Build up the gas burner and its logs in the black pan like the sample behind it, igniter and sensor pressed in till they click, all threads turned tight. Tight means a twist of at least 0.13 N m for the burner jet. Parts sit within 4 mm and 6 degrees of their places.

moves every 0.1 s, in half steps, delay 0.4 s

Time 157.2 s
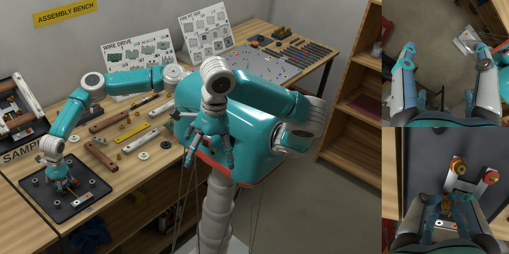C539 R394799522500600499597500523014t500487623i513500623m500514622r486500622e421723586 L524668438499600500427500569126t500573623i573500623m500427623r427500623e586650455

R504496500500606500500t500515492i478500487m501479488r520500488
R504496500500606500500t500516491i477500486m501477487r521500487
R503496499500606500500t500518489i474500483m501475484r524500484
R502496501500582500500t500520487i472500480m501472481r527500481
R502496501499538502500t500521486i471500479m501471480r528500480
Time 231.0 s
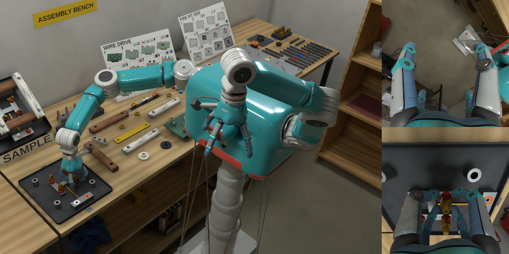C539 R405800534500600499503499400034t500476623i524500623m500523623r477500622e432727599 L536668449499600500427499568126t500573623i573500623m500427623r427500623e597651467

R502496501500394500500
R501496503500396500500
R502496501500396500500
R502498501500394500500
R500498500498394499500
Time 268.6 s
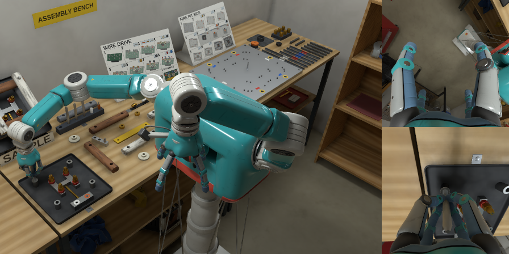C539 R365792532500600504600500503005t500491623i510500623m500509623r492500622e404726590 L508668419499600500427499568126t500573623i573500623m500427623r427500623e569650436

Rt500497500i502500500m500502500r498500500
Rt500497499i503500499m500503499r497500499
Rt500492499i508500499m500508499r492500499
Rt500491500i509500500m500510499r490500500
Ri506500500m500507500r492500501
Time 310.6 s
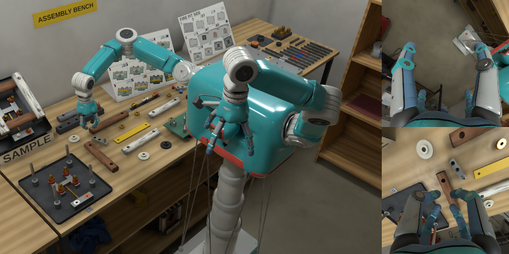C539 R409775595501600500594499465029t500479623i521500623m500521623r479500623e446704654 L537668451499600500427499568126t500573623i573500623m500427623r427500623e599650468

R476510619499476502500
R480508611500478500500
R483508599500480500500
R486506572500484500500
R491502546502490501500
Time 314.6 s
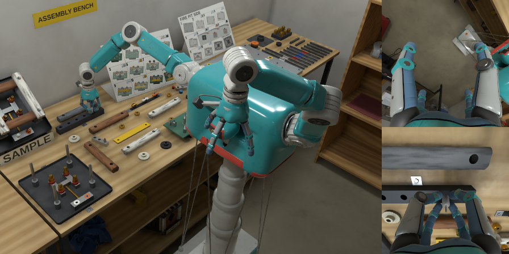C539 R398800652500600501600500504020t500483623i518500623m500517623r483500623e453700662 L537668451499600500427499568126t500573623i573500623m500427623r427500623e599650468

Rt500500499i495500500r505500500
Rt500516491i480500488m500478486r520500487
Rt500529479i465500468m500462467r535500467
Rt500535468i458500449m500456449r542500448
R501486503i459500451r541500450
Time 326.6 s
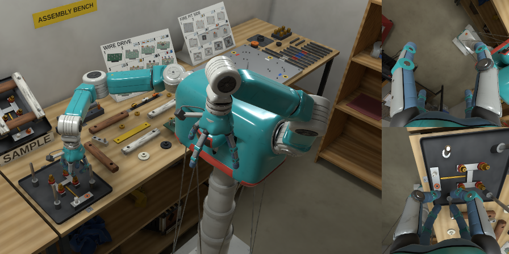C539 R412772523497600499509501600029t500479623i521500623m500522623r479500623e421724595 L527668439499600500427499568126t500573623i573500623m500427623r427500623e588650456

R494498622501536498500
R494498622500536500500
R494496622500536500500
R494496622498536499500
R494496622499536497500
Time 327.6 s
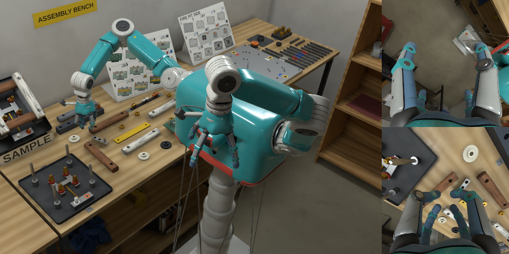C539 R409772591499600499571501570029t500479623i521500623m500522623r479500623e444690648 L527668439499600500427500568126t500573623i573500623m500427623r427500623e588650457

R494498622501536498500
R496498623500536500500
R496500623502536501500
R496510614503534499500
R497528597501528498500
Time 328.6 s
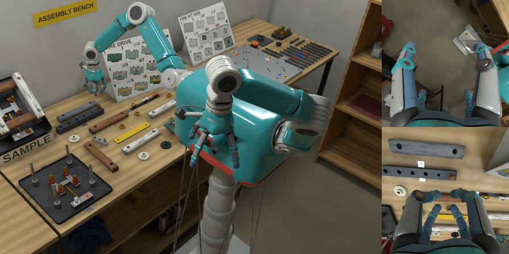C539 R405775656500600500600500509029t500479623i521500623m500522623r479500623e461675653 L527668439499600500427499568126t500573623i573500623m500427623r427500623e588650456

hold
R500498500
hold
R499500497
hold
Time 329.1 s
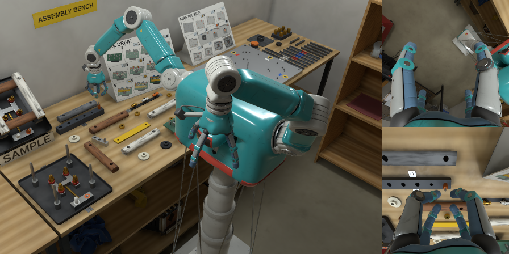C539 R405782661500600499600500504029t500479623i521500623m500522623r479500623e457679653 L527668439499600500427499568126t500573623i573500623m500427623r427500623e588650456

hold
hold
R502512501
R502530501
R501548503
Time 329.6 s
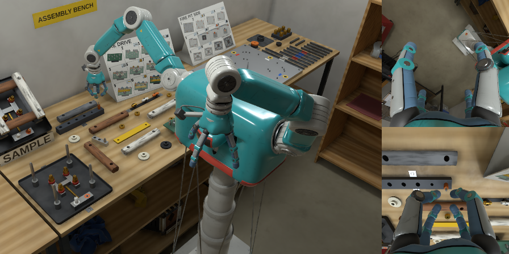C539 R405782660500600499600500504029t500479623i521500623m500522623r479500623e457679653 L527668439499600500427499568126t500573623i573500623m500427623r427500623e588650456

R503558503
R504552502502500501500
R502538501
R500528500
R500520500500500500500
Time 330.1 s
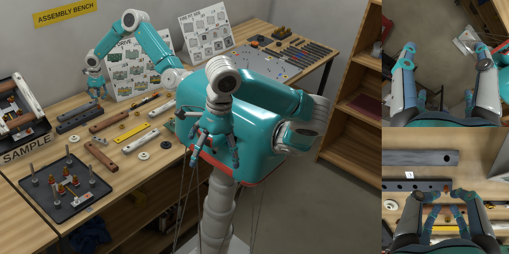C539 R405788660500600499600500504029t500479623i521500623m500522623r479500623e454682653 L527668439499600500427499568126t500573623i573500623m500427623r427500623e588650456

R502510501
hold
hold
hold
R500498500t500504500i495500499m500497500r504500500
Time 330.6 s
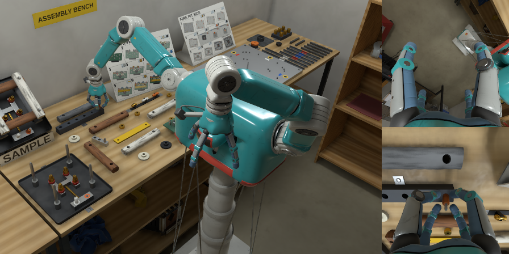C539 R405799661500600500600500504029t500479623i521500623m500522623r479500623e449689653 L526668439499600500427499568126t500573623i573500623m500427623r427500623e588650456

Ri494500499m500496500
Rt500504500i495500500m500496500r504500500
Rt500504500i496500500m500496500r505500500
Rt500504500i496500500m500496500
Rt500504500i495500500m500496500r505500500
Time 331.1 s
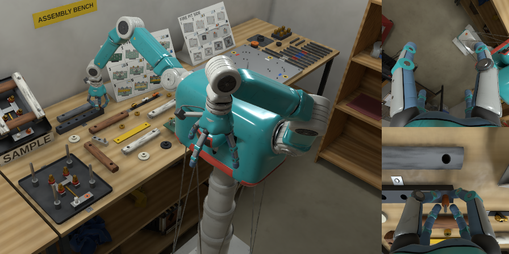C539 R405800661500600500600500504028t500480623i520500623m500521623r479500623e449689653 L526668439499600500427499568126t500573623i573500623m500427623r427500623e588650456

Rt500504500i495500500m500495500r505500500
Rt500504500i495500500m500495500r505500500
Rt500504500i499500500m500495500r501500500
Rt500506497i490500495m500491496r511500495
Rt500520486i470500477m500471478r530500477
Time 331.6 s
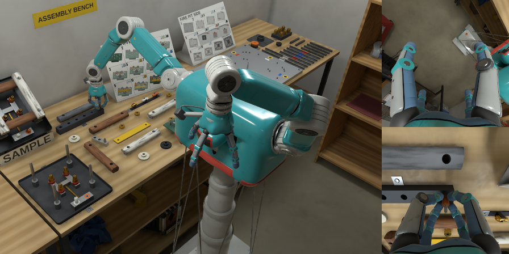C539 R405800661500600500600500504016t500486623i513500623m500515623r486500623e449689653 L526668439499600500427499568126t500573623i573500623m500427623r427500623e588650456

Rt500530473i459500457m500460458r541500457
R500494500t500532469i457500449m500458451r543500449
R500476500i458500451m500459452r542500451
R502456501
R502434501t500531471
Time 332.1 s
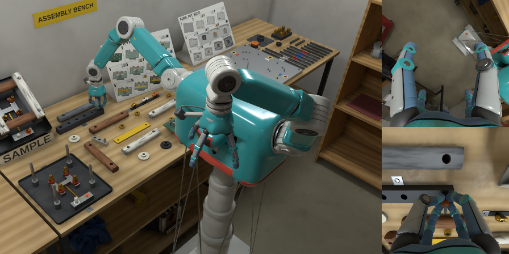C539 R405800661500600500600500504008t500490623i510500623m500511623r489500623e449689653 L526668439499600500427500568126t500573623i573500623m500427623r427500623e588650456

R500416500
R499400497500498500500e548450506
R501394487500492500500
R506404457498474499500
R510422423498454499500
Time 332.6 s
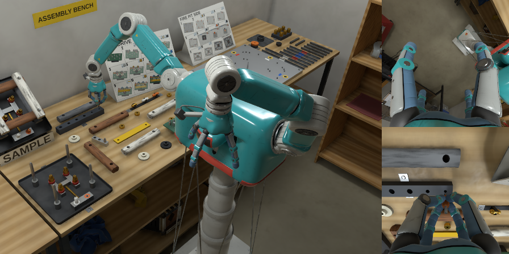C539 R405791661500600500600500504006t500491621i510500622m500511622r490500622e453684653 L526668439499600500427500568126t500573623i573500623m500427623r427500623e588650456

R512454398501438498500
R512484383501430498500
R511498380498428499500
R514500379498428499500
R514498377498426499500
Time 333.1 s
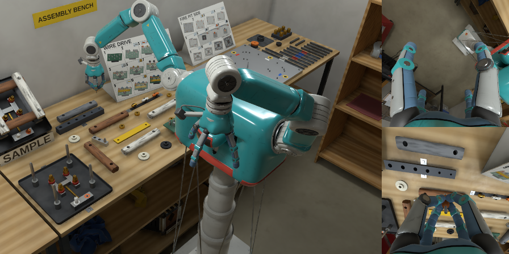C539 R406766651500600500597501523006t500491621i510500622m500511622r490500622e466671653 L527668439499600500427500568126t500573623i573500623m500427623r427500623e588650456

R514498377498426499500
R513500377498426499500
R514500379498428499500
R514498379498428499500
R514498379500428500500
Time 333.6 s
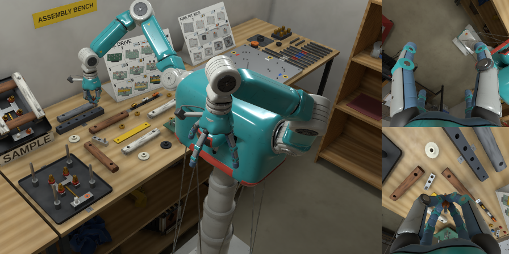C539 R410764618500600500560500580006t500491621i510500622m500511622r490500622e461672651 L527668439499600500427500568126t500573623i573500623m500427623r427500623e588650456

R514498379500428500500
R514498379498428499500e423598436
R514500379498426499500
R514498377497426501500
R516498378497428501500
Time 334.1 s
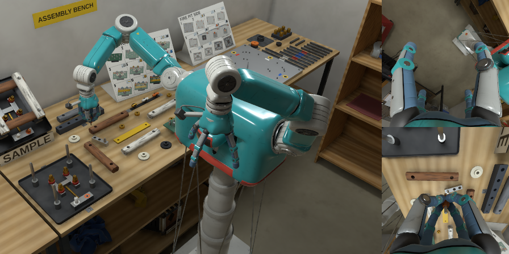C539 R414764584500600500492500600006t500491621i510500622m500511622r490500622e443691647 L527668439499600500427499568126t500573623i573500623m500427623r427500623e588650456

R515500380500428500500
R516500378500426500500
R515506380500428500500
R513534396499436502500
R510564417497448501500
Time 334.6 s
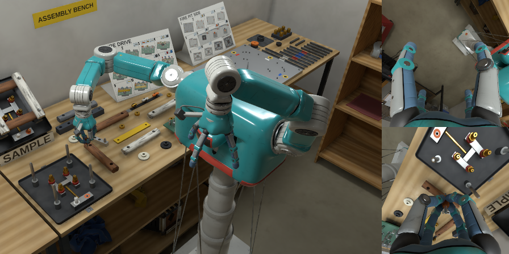C539 R417764550500600499429501571006t500491621i510500622m500511622r490500622e425715622 L526668439499600500427500568126t500573623i573500623m500427623r427500623e588650456

R507586453498470499500
R505592485500488500500
R503574499
R502546501497500501500
R501522503
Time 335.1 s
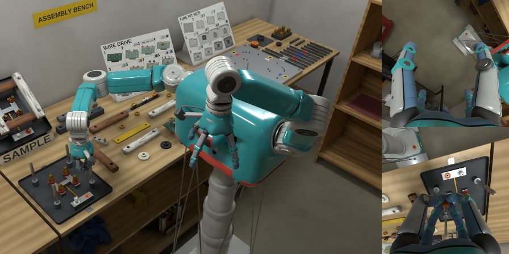C539 R420772520500600500401500516006t500491621i510500622m500511622r490500622e422726592 L526668439499600500427499568126t500573623i573500623m500427623r427500623e588650456

hold
hold
hold
hold
hold
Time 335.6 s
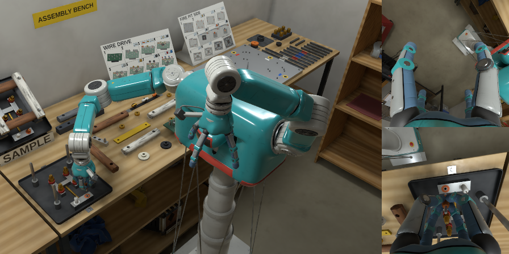C539 R421790517500600499401500510006t500491621i510500622m500511622r490500622e424734590 L526668439499600500427499568126t500573623i573500623m500427623r427500623e588650456

R504496502t500530472m500459451
hold
R501496503
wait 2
R501512503498500499500
R501526503496500500500
R499528502
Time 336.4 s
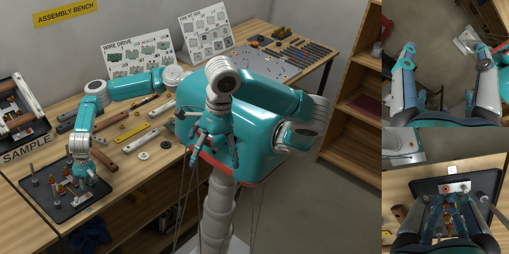C539 R421789517500600499401500510006t500491621i510500622m500511622r490500622e424734590 L526668439499600500427499568126t500573623i573500623m500427623r427500623e588650456

R500524500
R502520501
R502514501
R502512501
R502512501
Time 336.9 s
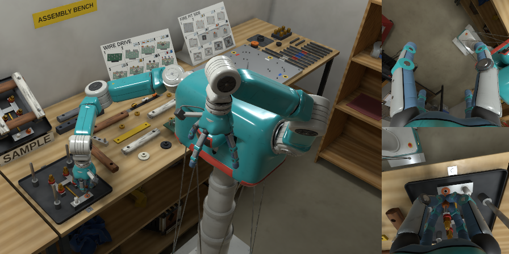C539 R421794518500600497401500511006t500491621i510500622m500511622r490500622e424736592 L526668439499600500427500568126t500573623i573500623m500427623r427500623e588650456

R502512501
R501510503
R501506503
hold
hold
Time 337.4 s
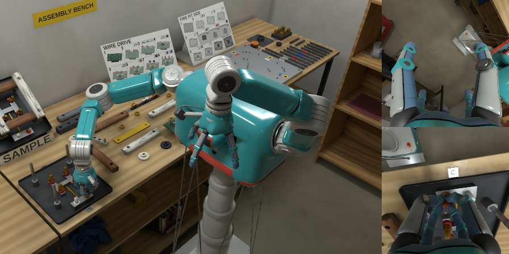C539 R421799517500600497401500510006t500491621i510500622m500511622r490500622e425738591 L526668439499600500427499568126t500573623i573500623m500427623r427500623e588650456

hold
R502512501
R502520501
R502526501r542501453
R504530502t500531471m500459454r542500452
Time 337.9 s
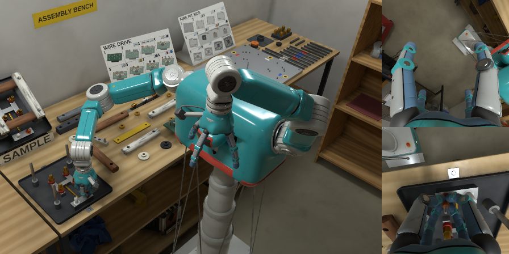C539 R421800517500600497401500510006t500491621i510500622m500510622r490500622e425739591 L527668439499600500427499568126t500573623i573500623m500427623r427500623e588650456

R504532502
hold
hold
R502520501
R502510501
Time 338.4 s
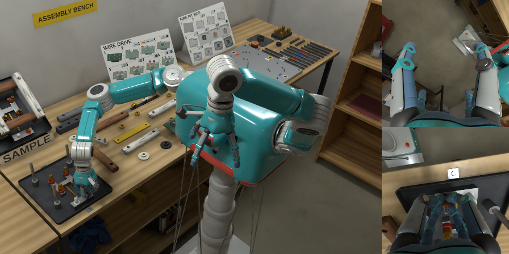C539 R421801517499600496401499511006t500491621i509500622m500510621r490500622e425739591 L527668440499600500427499568126t500573623i573500623m500427623r427500623e588650456

R502500501
R502492501
R502490501
hold
hold
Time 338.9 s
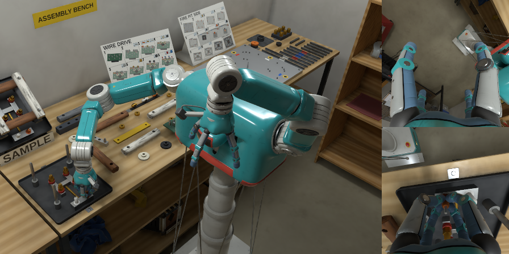C539 R421801517499600497401500511006t500491621i509500622m500510621r490500622e425739591 L527668439499600500427499568126t500573623i573500623m500427623r427500623e588650456

Rt500518488i473500480m500473481r527500480
Rt500501500i499500500m500499500r501500500
Rt500499500i501500500m500501500r499500500
Rt500498499i502500499m500502499r498500499
Rt500497499i502500499m500502499r498500499
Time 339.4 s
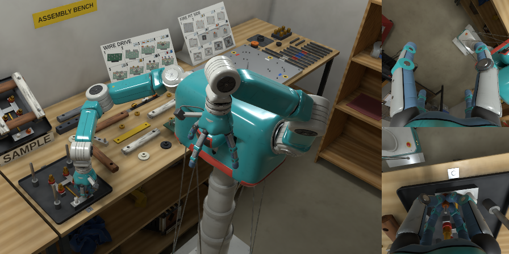C539 R421801517500600497401500511006t500491621i509500622m500510622r490500622e425739591 L526668439499600500427500568126t500573623i573500623m500427623r427500623e588650457

Rt500492500i509500500m500507500r492500500
R502498501t500482501i518500500m500517500r481500500
Rt500476502i524500501m500524501r476500501
Rt500482501
Rt500490500i512500500
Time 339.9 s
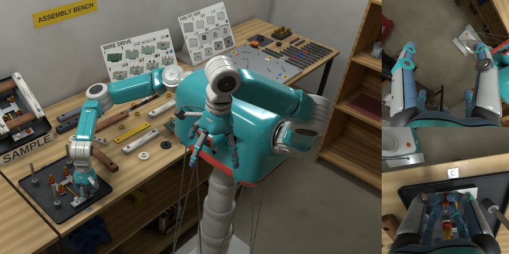C539 R421800517500600497401500510013t500488621i512500622m500514622r486500622e425739591 L526668439499600500427500568126t500573623i573500623m500427623r427500623e588650456

hold
hold
R501488503
R502472501
R502452501
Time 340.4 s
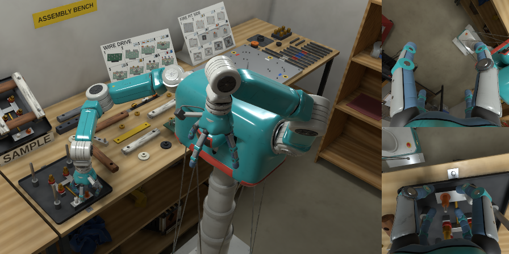C539 R421800517500600497401500511061t500463623i536500623m500537623r463500623e425739591 L526668439499600500427499568126t500573623i573500623m500427623r427500623e588650456

R503434499
R514428489
R529434473
R536450468
R532468472
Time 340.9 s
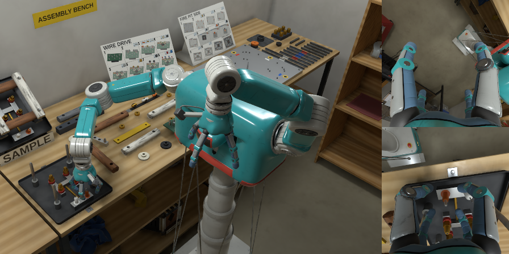C539 R421794517500600497401500511064t500461623i539500623m500539623r461500623e424736591 L526668439499600500427499568126t500573623i573500623m500427623r427500623e588650456

R522484484
R509492495
hold
hold
hold
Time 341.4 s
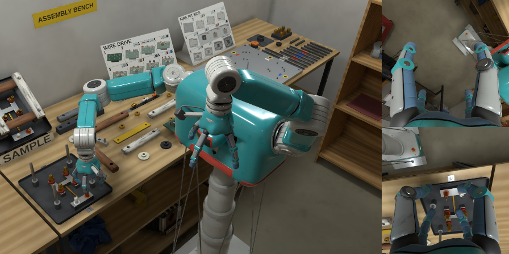C539 R427780511500600497401500510064t500461623i539500623m500539623r461500623e424730585 L526668439499600500427499568126t500573623i573500623m500427623r427500623e588650456

B497500500
B492500500
B486500500
R505496504 B480500502
B474499503
